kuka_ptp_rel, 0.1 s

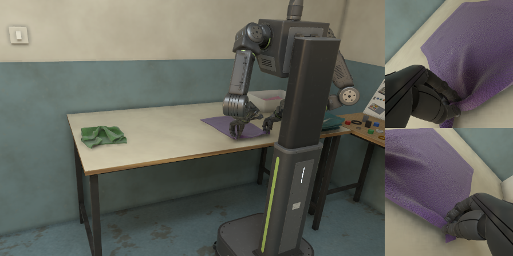R joints -35 21 -40 115 -42 -53 61, 206 -92 24, 0 0 -100, 100 -1 0, 2, tips 14 46 103, 18 59 105, 4 60 105, -10 54 102, -23 55 92. L joints -29 26 -44 115 -38 -56 65, 224 100 22, 1 0 -100, -100 0 -1, 0, tips 13 -30 105, 23 -41 105, 3 -43 106, -11 -38 102, -23 -40 91. Torso joints 872. Base. Camera -1075 1063 658, 83 -44 -36, -45 -89 6

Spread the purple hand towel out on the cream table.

R: PTP_REL {A1 -0.21, A2 -0.02, A3 -0.02, A4 0.02, A5 -0.24, A6 0.06, A7 0.12}
R: GRIP(0.0)
